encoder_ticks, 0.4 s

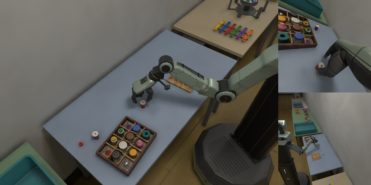R joints 36 24 97 12 -86 -16, 620 -317 71, 1 0 -100, 96 -28 1, 29, tips 19 23 148, 20 90 150, 8 52 89, -13 48 80. Torso joints 615. Base. Camera 916 355 1025, -25 -59 -77, -90 43 -4
2456,2322,3156,2180,1073,1861,29,19,23,148,20,90,150,8,52,89,-13,48,80,615,0,0,2048

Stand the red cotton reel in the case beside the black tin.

2468,2319,3159,2189,1068,1847,29,20,22,149,20,89,150,7,52,89,-13,48,79,615,0,0,2048
